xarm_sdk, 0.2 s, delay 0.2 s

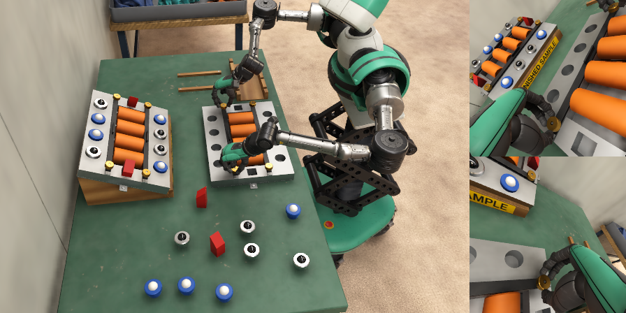R 546 -7 53, 1 0 -100, 85 -52 1, 18, tips 6 31 123, 25 64 126, 6 63 125, -10 41 56, -22 42 51. L 544 339 53, 2 0 -100, -85 52 -1, 14, tips 8 -34 123, 24 -67 126, 5 -58 123, -10 -42 56, -22 -41 52. Base. Camera 657 1311 1061, -8 -71 -70, -99 12 0
right.set_servo_cartesian([545.9, -6.7, 52.8, 179.4, -0.1, 58.7])
right.set_gripper_position(159)
right.move_thumb(6.5, 30.5, 123.5)
right.move_index(24.9, 63.5, 125.5)
right.move_middle(6.1, 63.3, 124.6)
right.move_ring(-9.6, 41.3, 56.4)
right.move_little(-21.9, 41.8, 50.8)
left.set_servo_cartesian([543.7, 339.1, 53.3, -179.2, 0.4, -121.2])
left.set_gripper_position(121)
left.move_thumb(7.8, -34.2, 122.6)
left.move_index(24.3, -67.4, 126.1)
left.move_middle(4.5, -58.3, 123.5)
left.move_ring(-9.7, -41.9, 56.3)
left.move_little(-22.1, -41.1, 51.5)
base.move(0.0, 0.0, 0.0)

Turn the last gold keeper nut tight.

right.set_servo_cartesian([544.7, -7.6, 53.1, 179.5, -0.2, 58.7])
right.set_gripper_position(233)
right.move_thumb(7.6, 27.0, 123.4)
right.move_index(25.2, 68.6, 125.5)
right.move_middle(6.3, 68.0, 124.6)
right.move_ring(-9.8, 40.9, 56.3)
right.move_little(-21.5, 41.8, 50.8)
left.set_servo_cartesian([539.7, 332.5, 53.3, -179.6, 0.1, -121.7])
left.set_gripper_position(180)
left.move_thumb(8.9, -30.4, 122.6)
left.move_index(24.2, -69.9, 126.0)
left.move_middle(5.5, -62.0, 122.9)
left.move_ring(-9.7, -41.8, 56.3)
left.move_little(-21.3, -41.2, 51.5)
base.move(-0.1, -0.1, 0.0)
